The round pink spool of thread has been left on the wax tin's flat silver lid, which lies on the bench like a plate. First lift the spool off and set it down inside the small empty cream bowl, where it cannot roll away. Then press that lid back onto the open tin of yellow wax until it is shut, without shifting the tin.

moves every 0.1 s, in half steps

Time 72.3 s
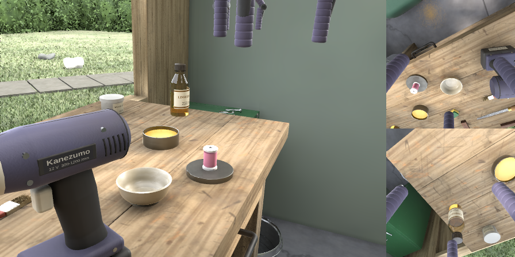C519 R524509457500600500460500408102e606417447 L517506334500600500460500408102e586398305

R503496501 L503496501
R504496503 L501504511500506500500
R506496506 L498514526500516500500
R508498514 L492532551500532500500
R512498521 L487548576500548500500
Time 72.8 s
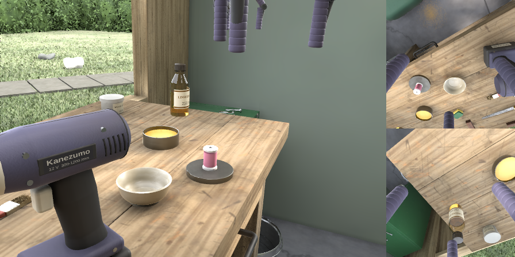C519 R524508458500600500460500408102e606417447 L516508337500600500454500411102e584399307

R514498529 L485562596500560500500
R517498534 L482568606501568502500
R519498538 L482570611501570502500
R521496538 L480572612501572502500
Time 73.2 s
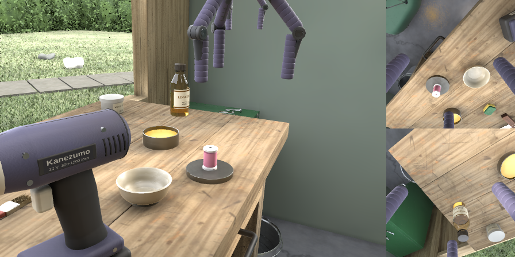C519 R526509463500600500460500408102e608417449 L513518352501600500427500432102e574405316

R521496538 L483574613501572502500
R520496537 L480574612501572502500
R516496532 L480574612501570502500
R515498526 L480572612501570502500
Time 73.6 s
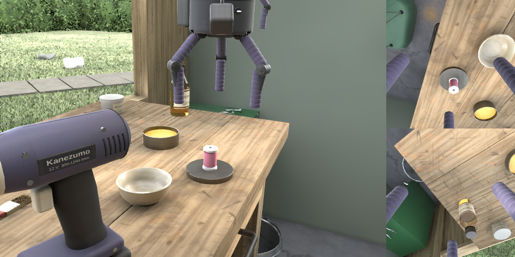C519 R529509469500600500460500408102e610416452 L510530370501600500406500465102e564414328

R511498519 L481572609501570502500
L480570607501570502500
R505496504 L484562594501562502500
L487548576501548502500
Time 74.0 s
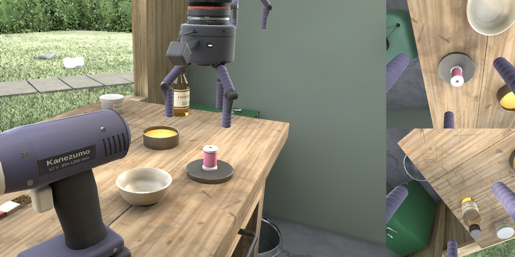C519 R530509471500600500460500408102e611416453 L506541387500600499400500501102e557425341

L492532551501532502500
hold
hold
hold
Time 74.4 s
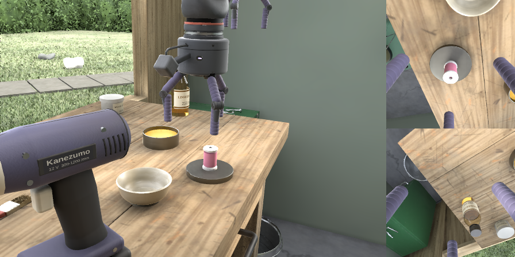C519 R530509471500600500460500408102e611416453 L505546393500600499401500515102e556430346

hold
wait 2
R503496498 L503494498
hold
R505494497 L503494498
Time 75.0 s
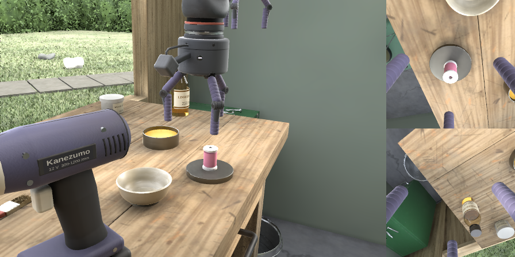C519 R530509471500600500460500408102e611416453 L505546393500600500401500515102e556430346

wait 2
R502496499
hold
L502496499500500500464
L507504505
L515514515
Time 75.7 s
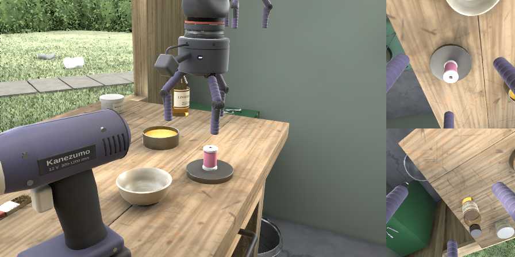C519 R530508471500600500460500408102e611416453 L505546393500600500401500515102e556430346

L525530528
L529546536
L528558535
L522568527502500499500
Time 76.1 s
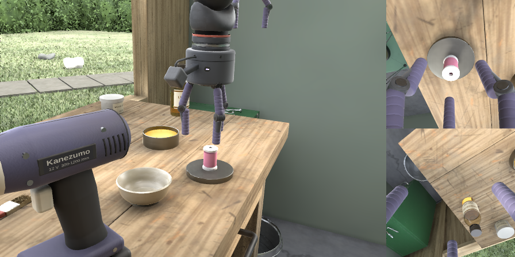C519 R530508471500600500460500408102e611416453 L509552398500600499401500515066e555433350

L514564517
L507554508
L505536502
L503520498
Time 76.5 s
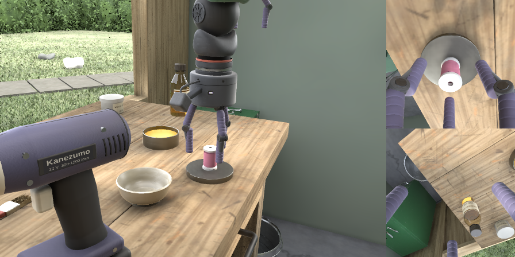C519 R530508471500600500460500408102e611416453 L510561400501600500401501515066e553440353

hold
L502500499500500500460
L502498499500500500460
L502496499500500500460
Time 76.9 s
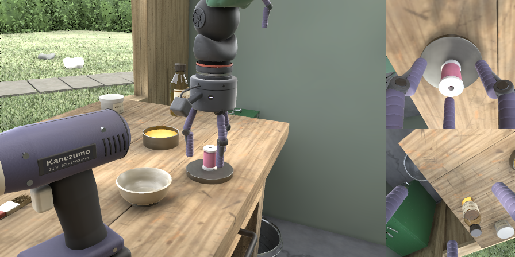C519 R530508471500600500460500408102e611416453 L511563400501600500401501515066e553441353

L502496499
L502496499500500500464
hold
hold
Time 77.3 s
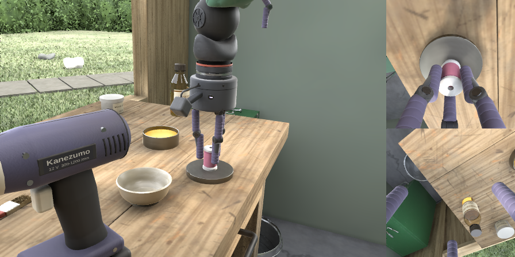C519 R530508471500600500460500408102e611416453 L511563400501600500401501515027e553440353

hold
L502498499500500500492
hold
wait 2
L502480499
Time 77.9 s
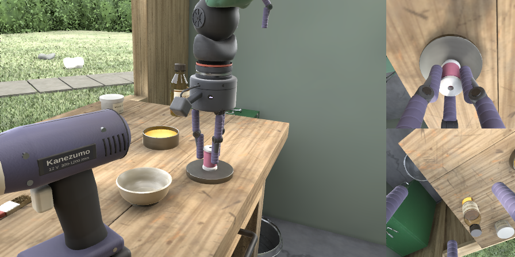C519 R530508471500600500460500408102e611416453 L511563400501600500401501515026e553441353

L500460496
L488432486
L473416472
L449430450
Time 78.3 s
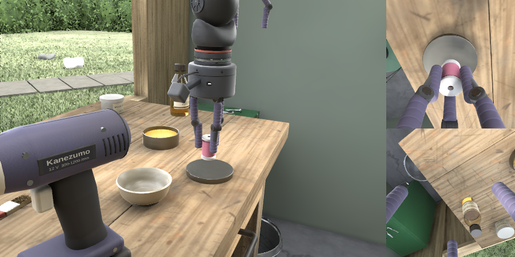C519 R530508471500600500460500408102e611416453 L509555399500600500401500515026e554436351

L428454433500500500500
L411480419
L406494413499502503500
L405498411
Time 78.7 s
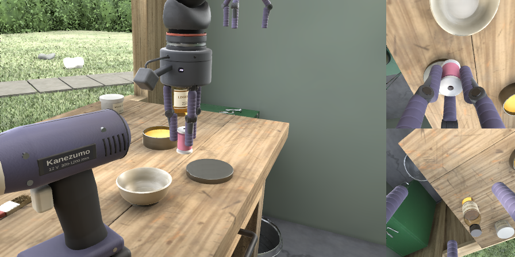C519 R530508471500600500460500408102e611416453 L497550388501600500401501516026e552436344

L410500417
L429506434
L452516456
L475514475
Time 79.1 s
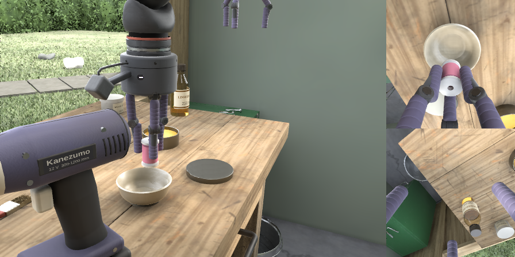C519 R530508471500600500460500408102e611416453 L484551377500600500401500516026e548441339

hold
hold
hold
hold
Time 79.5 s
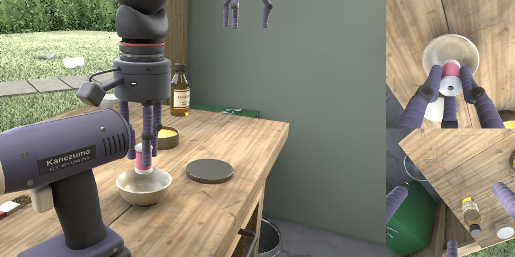C519 R530508471500600500460500408102e611416453 L483553376499600500401499516026e547443338

L503512501
L503526501
L503544501
L502550499
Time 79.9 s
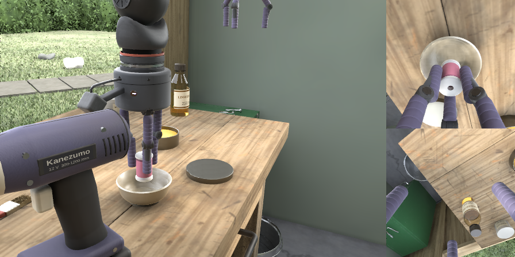C519 R530508471500600500460500408102e611416453 L483556376500600500401500516026e546445339

L502548499
L504540500500500500516
L503524501
hold
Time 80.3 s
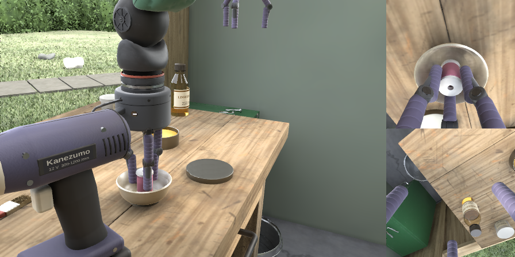C519 R530508471500600500460500408102e611416453 L483564376500600500401500516031e545450340

hold
hold
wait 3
L502474499
L504452500501500502540
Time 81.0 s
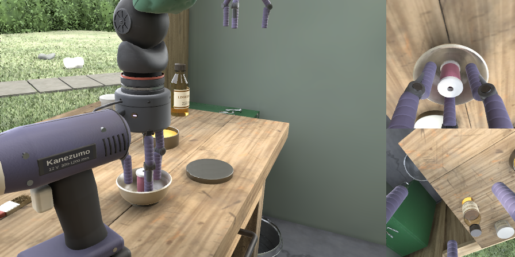C519 R530508471500600500460500408102e611416453 L483564376500600500401500516042e545451340

L513426507501500502540
L525418516500500504540
L541436528502498515540
L553462541504498528540
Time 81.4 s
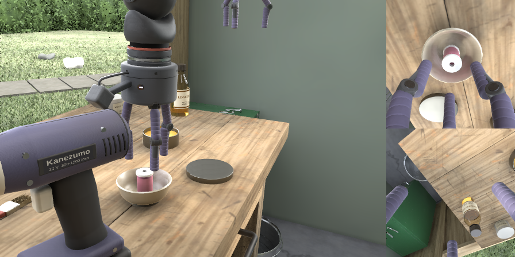C519 R530508471500600500460500408102e611416453 L485553378497600500401497516062e548441339

L570488555505500538540
L582504564508500543500
L590510571508500543500
L591514573510500543500
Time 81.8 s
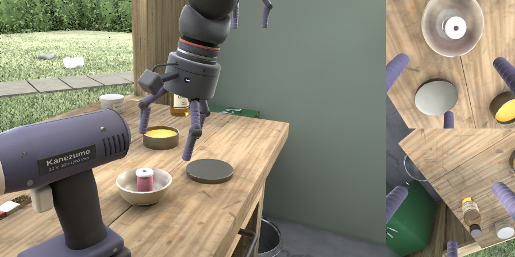C519 R530508471500600500460500408102e611416453 L496552386475597503404475515102e556431341

L587514570509500541500
L582514564509500541500
L569516553508500535500e556528535
L552524540506500524500e534532532
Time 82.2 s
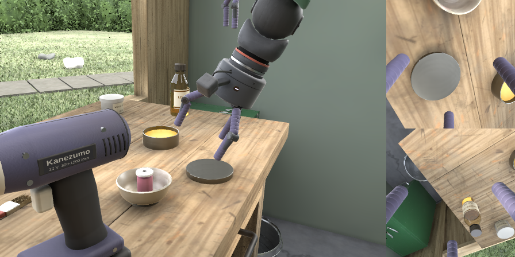C519 R530508471500600500460500408102e611416453 L509555397455589506412455514102e567432346

L532528525
hold
hold
L504502500
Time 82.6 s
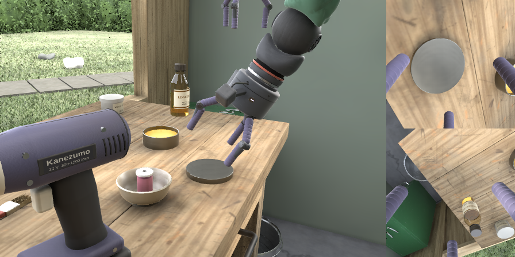C519 R530508471500600500460500408102e611416453 L513559400451587508414450513102e569436349

hold
hold
hold
L496514497500502500500
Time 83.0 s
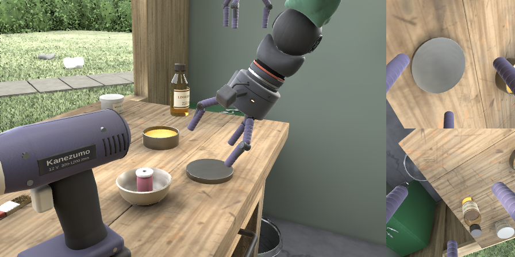C519 R531508471500600500460500408102e611416453 L513559400451587508414450513102e569436349

L494530497
L490544499
L487546501
L484538500
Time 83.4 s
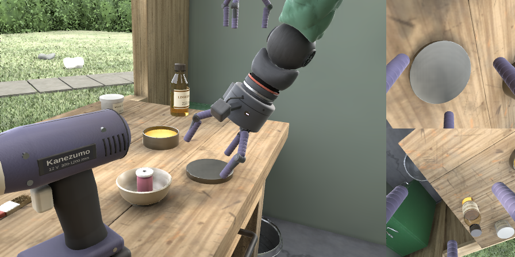C519 R530508471500600500460500408102e611416453 L511565400451587508414450514102e567441350

L482526501
L482514501
L483504503
L488500500
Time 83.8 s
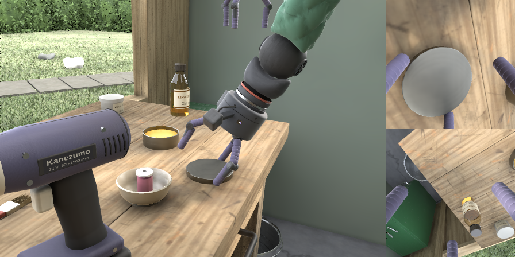C519 R530508471500600500460500408102e611416453 L508569401451587508414450514102e565444351

hold
hold
L502496499498500501486
hold
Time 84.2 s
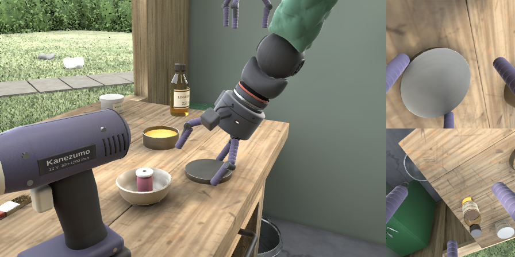C519 R530508471500600500460500408102e611416453 L507568401451587508415450514102e564445351

hold
L502498499
hold
hold
hold
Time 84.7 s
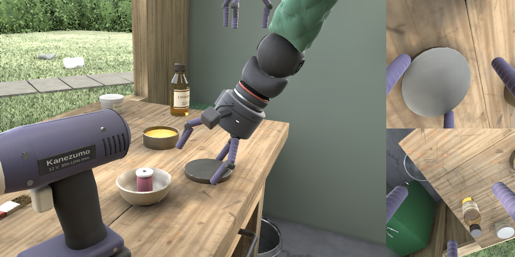C519 R530508471500600500460500408102e611416453 L507568401451587507415450514099e564445352

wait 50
L501476497
L500454500
L492428514501504502500
L481420531502510499500
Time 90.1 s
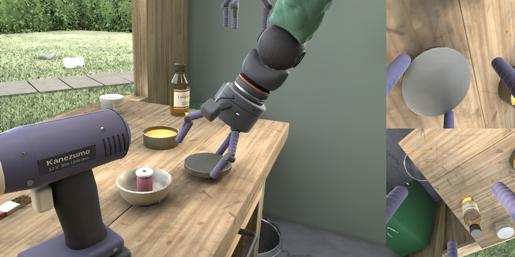C519 R530508471500600500460500408102e611416453 L507565401450586507415450514099e565441351

L462436560502522499500
L445458586502534499500
L433480606500542500500
L429490615501544502500
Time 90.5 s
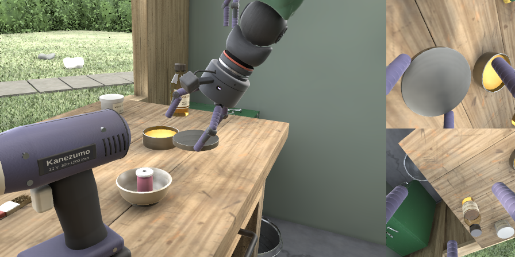C519 R530508471500600500460500408102e611416453 L500556412453587515417450526099e562438354

L437492601503538501500
L451494580504530503500
L470494549503520501500
hold
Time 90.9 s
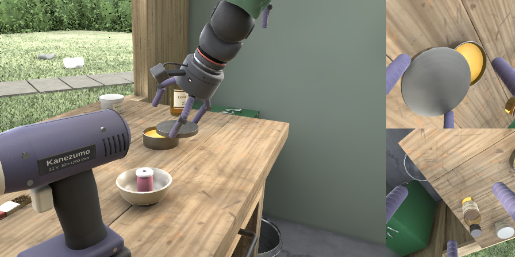C519 R530508471500600500460500408102e611416453 L491556427456587524423450540099e557442361

hold
hold
hold
hold
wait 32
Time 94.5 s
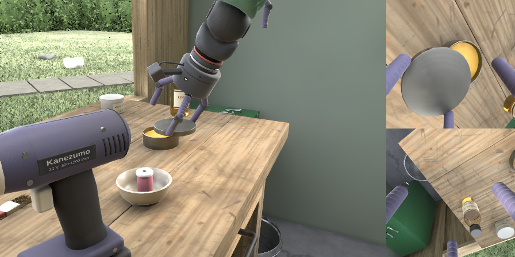C519 R530508471500600500460500408102e611416453 L490555428456587525424450542099e557443361

L488498520505500513500
L476502539512500525500
L469506552516500532500
L471508551518500531500
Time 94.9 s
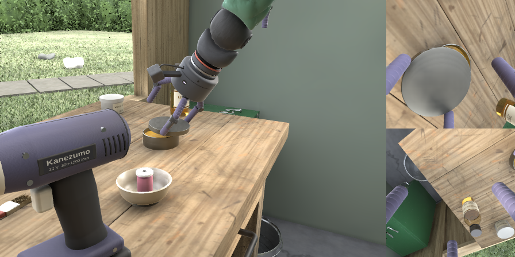C519 R530508471500600500460500408102e611416453 L487556433447580529430440539099e559448363

L479512537513500523500
L487516521
L492514511
L492508507
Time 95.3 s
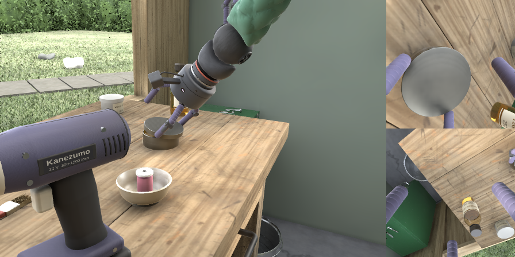C519 R530508471500600500460500408102e611416453 L484559437441574532435433536099e561456365

L490500506
L490498503
L492500502496500493500
L494502501493500488500
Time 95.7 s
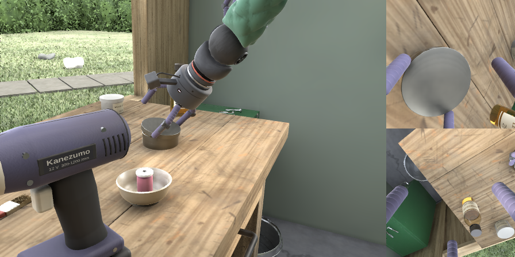C519 R531508471500600500460500408102e611416453 L482560438442575531434434537099e560457366

L494506501488500479500
L497510499486500476500
L500510500486500476500
L505510497490500478500
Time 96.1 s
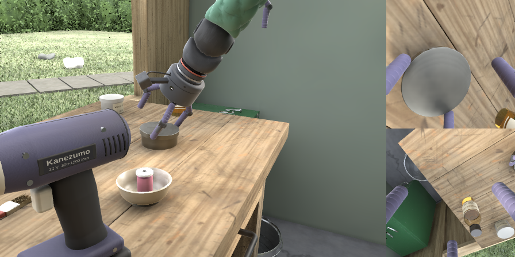C519 R530508471500600500460500408102e611416453 L481562438452584526427445541099e555455369

L508508498
L510506497
L507504496
hold
hold
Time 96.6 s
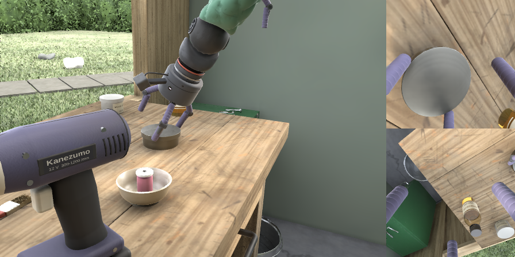C519 R531508471500600500460500408102e611416453 L482562438456586524425450542099e554456370

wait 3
L505502497
hold
hold
L503498498
L502498499500500500510
hold
L503490498
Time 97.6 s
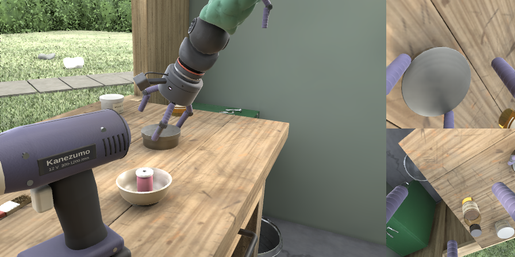C519 R530508471500600500460500408102e611416453 L482562438456586524424450542099e554456370

L507474496
L508462493
L508458493
L508468493
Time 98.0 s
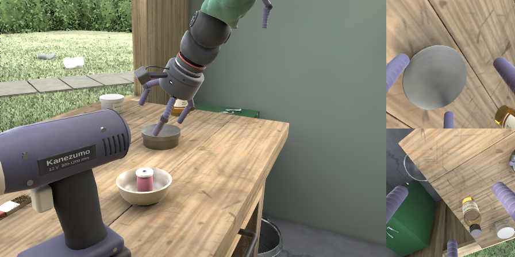C519 R530508471500600500460500408102e611416453 L482559438456586524425450542102e555452369

L504478495
hold
hold
L503496496500500500460
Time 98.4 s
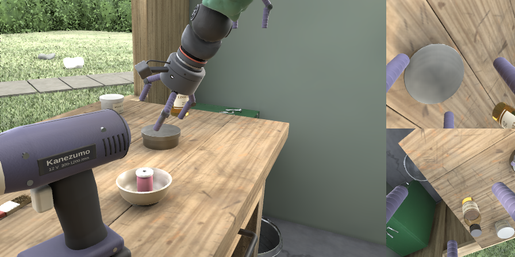C519 R530508471500600500460500408102e611416453 L483556438456586524425450542102e555450369

L503496496500500500460
L503496496500500500460
hold
hold
L502498499500500500460
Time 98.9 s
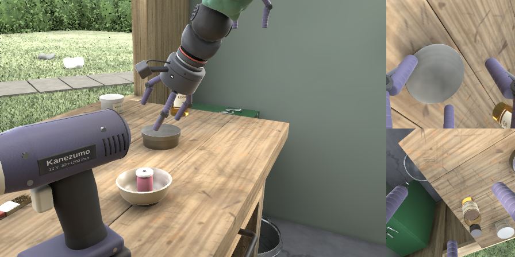C519 R530508471500600500460500408102e611416453 L483556438456586524424450542078e555450369

L502498499500500500460
L502498499500500500460
L503496498500500500462
hold
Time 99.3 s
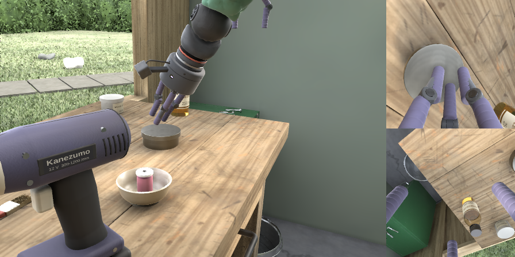C519 R530508471500600500460500408102e611416453 L483556438456587524424450542011e555450369

hold
hold
L501508497
L501526497
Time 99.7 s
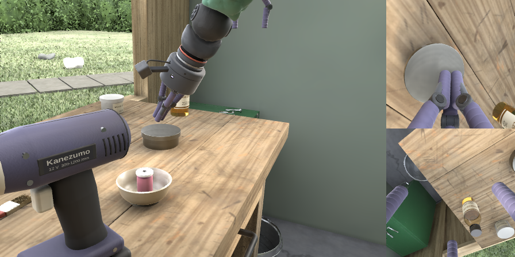C519 R530508471500600500460500408102e611416453 L483556438456587524424450542002e555450369

L503538496
L507540496
L510534494
L516532491
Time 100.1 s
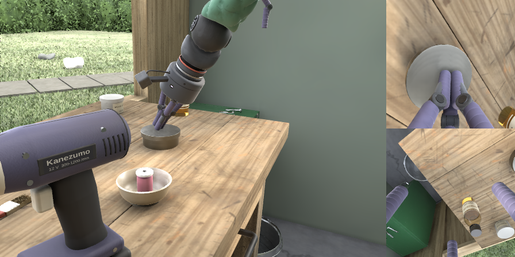C519 R531508471500600500460500408102e611416453 L483561438455586524425449542002e554454370

L522544490
L525556488
L527558487
L527560487
